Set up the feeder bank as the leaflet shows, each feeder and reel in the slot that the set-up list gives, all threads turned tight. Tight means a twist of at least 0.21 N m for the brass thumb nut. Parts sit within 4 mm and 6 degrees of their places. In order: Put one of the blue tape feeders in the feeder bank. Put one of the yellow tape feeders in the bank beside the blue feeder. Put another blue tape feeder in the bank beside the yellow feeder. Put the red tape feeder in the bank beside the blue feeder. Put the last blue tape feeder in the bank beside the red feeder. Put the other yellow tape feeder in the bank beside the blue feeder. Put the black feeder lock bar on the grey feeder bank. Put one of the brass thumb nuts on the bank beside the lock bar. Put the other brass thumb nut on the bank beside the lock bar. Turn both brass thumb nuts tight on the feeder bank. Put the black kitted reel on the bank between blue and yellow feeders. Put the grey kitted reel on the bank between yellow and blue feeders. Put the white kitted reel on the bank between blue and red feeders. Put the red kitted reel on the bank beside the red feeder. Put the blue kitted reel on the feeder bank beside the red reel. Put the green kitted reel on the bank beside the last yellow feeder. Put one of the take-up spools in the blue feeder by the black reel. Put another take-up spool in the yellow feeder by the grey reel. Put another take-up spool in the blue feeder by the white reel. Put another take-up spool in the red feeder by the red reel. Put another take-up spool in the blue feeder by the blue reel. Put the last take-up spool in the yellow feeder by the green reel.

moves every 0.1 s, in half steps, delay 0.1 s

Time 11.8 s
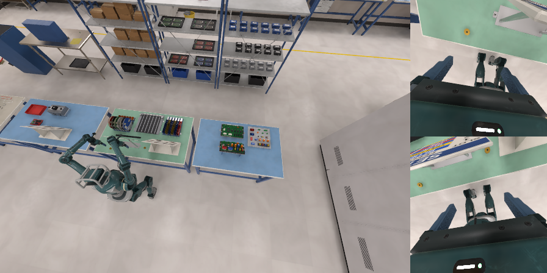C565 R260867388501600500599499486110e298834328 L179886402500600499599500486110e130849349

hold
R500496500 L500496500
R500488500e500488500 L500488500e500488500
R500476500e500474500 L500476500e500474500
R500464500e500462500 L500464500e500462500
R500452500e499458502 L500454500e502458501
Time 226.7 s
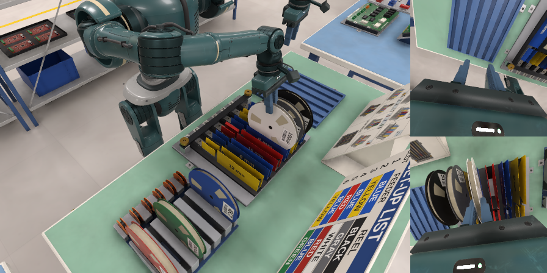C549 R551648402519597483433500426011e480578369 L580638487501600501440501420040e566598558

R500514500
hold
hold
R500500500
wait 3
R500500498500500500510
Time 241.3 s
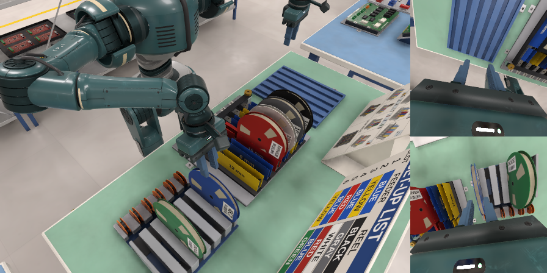C549 R505644345518597482432499426023e421581349 L580638487501600501440501420040e566598558

R498554500
R498542500
R500524500
R500510502
hold
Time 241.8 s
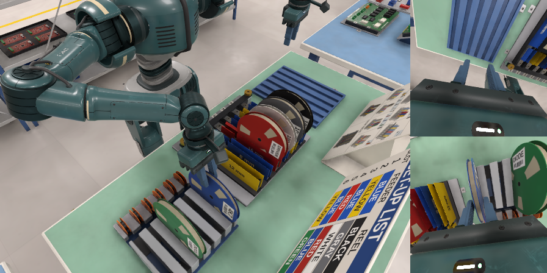C549 R505653345518597483432499426023e421585348 L580638487501600501440501420040e566598558

R500500500
R500500498500500500477
hold
hold
hold
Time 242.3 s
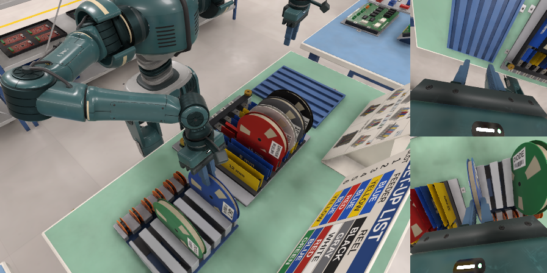C549 R505653345518597483432499426011e421585348 L580638487501600501440501420040e566598558

R500496500
R500476500
R502450502
R507426511
R516416523
R535424545e534458508
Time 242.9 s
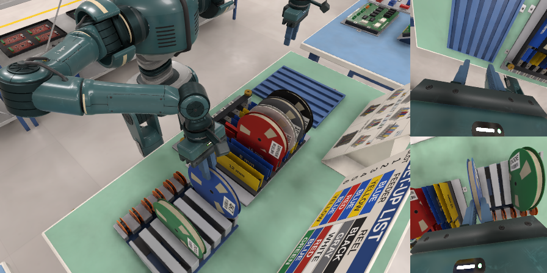C549 R505642346517597482432498427011e422580349 L580638486501600501440501420040e566598558

R554442566e551458510
R561460580e571464511
R566470587e581466516
R570478591e587466522
R570484591500500498500e588470528
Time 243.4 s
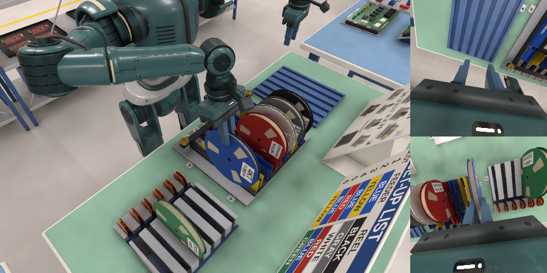C549 R520630365517597482432499427011e441570353 L580638486501600501440501420040e566598558

R566494589
R561500580
R540512555
R520518527
R505514508
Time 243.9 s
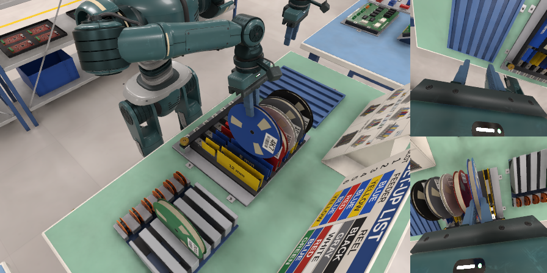C549 R534630384517597482432499427011e458568359 L580638487501600501440501420040e566598558

hold
hold
R500500498
hold
hold
hold
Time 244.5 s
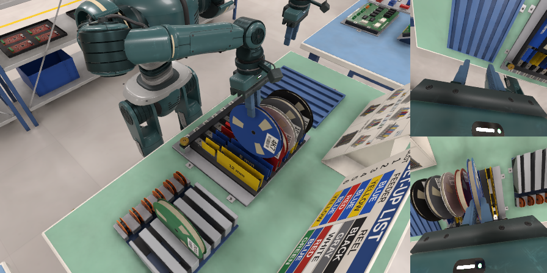C549 R534632384518597482432499427011e458569359 L580638487501600501440501420040e566598558

hold
R502514498502500500500
R502530496
R502542496502500498500
R500546498
R500552500
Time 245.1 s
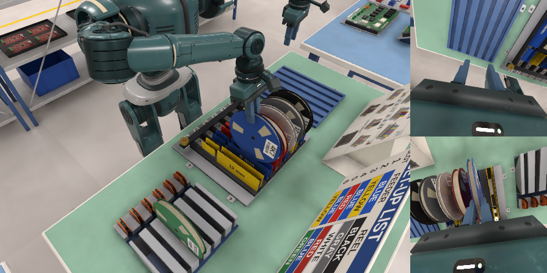C549 R535639384519597484432501427011e459573358 L580638486501600501440501420040e566598558

R500558502e514520499
R500548502
R500532500
R500516500500500500500
R500510498
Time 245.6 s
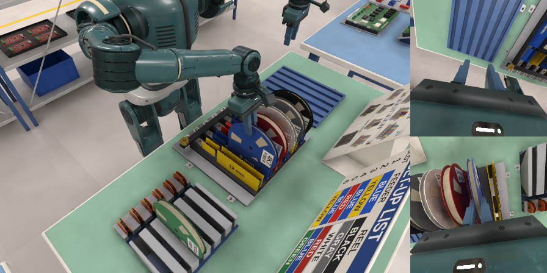C549 R534649384519597483432500427011e461576357 L580638487501600501440501420040e566598558

hold
hold
R502500498500500500500
hold
hold
hold
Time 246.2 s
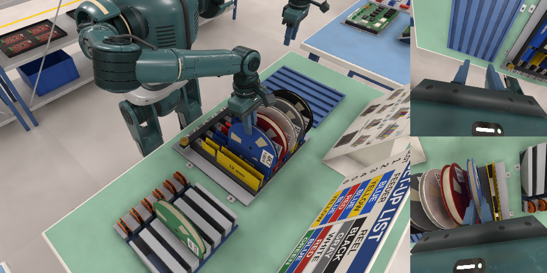C549 R534649384518597483432500427011e461576357 L580638487501600501440501420040e566598558

R500500500
hold
hold
hold
R500500500500500500510
R500500500500500500509
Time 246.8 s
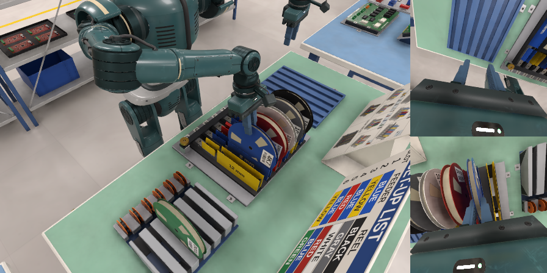C549 R534649384518597483432500427016e461576357 L580638487501600501440501420040e566598558

hold
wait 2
R500486498
R500462496500500500507
R491444485
R478440472
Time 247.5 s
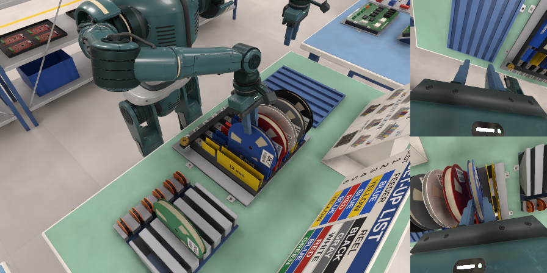C549 R534644384518597483432500427026e459573357 L580638487501600501440501420040e566598558

R459454451
R445478432
R431498419
R428506413e405516477
R426506413e405516483
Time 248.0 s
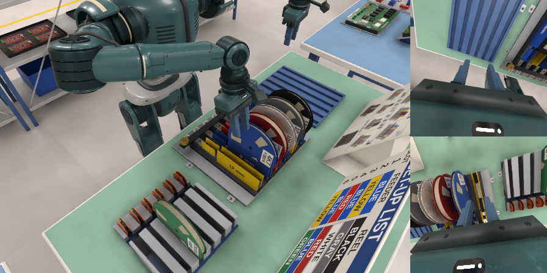C549 R521637368519597484432501427027e438574351 L580638486501600501440501420040e566598558

R426506413e408522490
R426508413e410526494
R426510411
R426506411
R426508413
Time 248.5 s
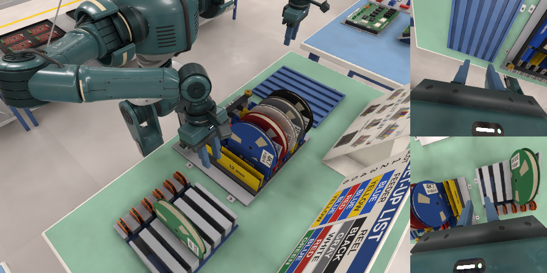C549 R502638345519597484432501426027e414581350 L580638486501600501440501420040e566598558

R428508415
R432508417
R443506432
R459504453
R478500472
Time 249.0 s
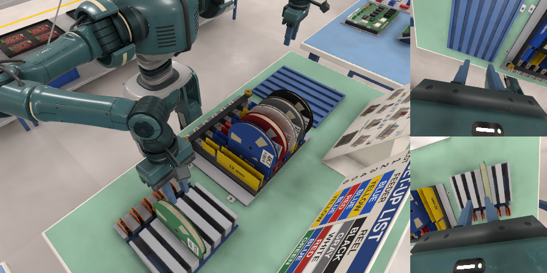C549 R485640325519597484432501426027e401588353 L580638486501600501440501420040e566598558

hold
R498500498500500502500
Re504490500
hold
hold
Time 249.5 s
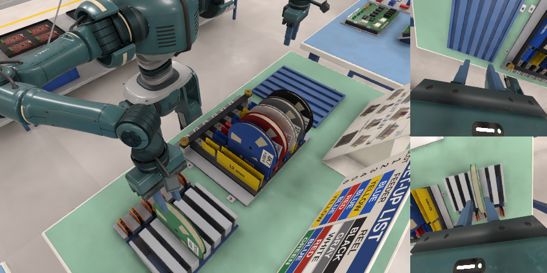C549 R483640322518597484432501426027e401587353 L580638487501600501440501420040e566598558

hold
R502522500498500500500
R504542500
R502554500
R500552500
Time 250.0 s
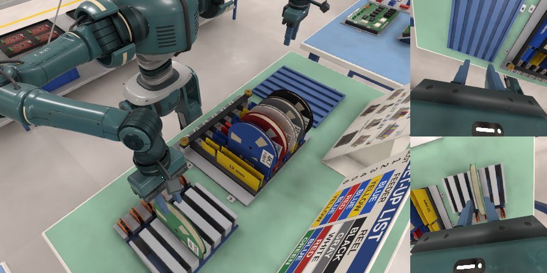C549 R484645322518597483432500426027e402589352 L580638487501600501440501420040e566598558

R500540502
R500524500
R500510500
hold
hold
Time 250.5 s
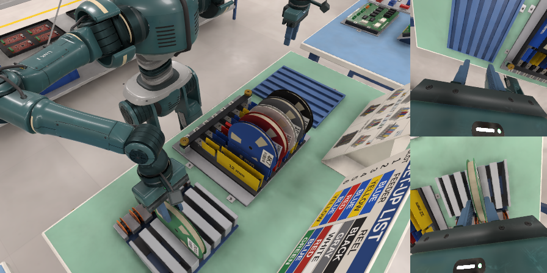C549 R484653322518597483432500426027e402590352 L580638487501600501440501420040e566598558

R500500500500500500473
hold
hold
hold
R500496500
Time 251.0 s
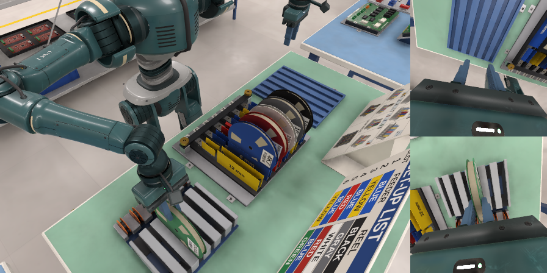C549 R484653322518597483432500426015e402590352 L580638487501600501440501420040e566598558

R500478500
R502454502
R507430509
R515420519
R533432538500500498500e518468499
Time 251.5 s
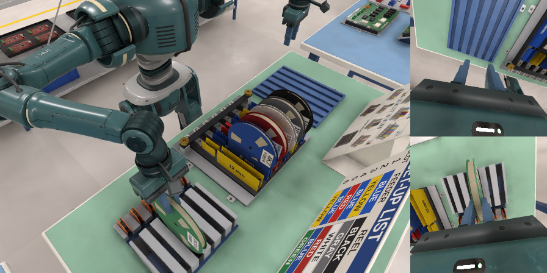C549 R485641324517597482432498427015e402587352 L580638486501600501440501420040e566598558

R550450560
R559470572
R567480581
R568486585
R568484585
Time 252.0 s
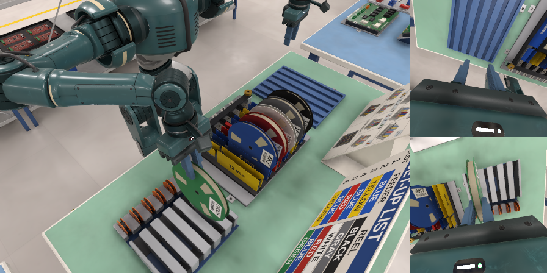C549 R500633342518597483432500427015e414580351 L580638486501600501440501420040e566598558

R568484587e574464501
R568486587e578462505
R568486587e582466510
R568486585e583470514
R565490579e581474518
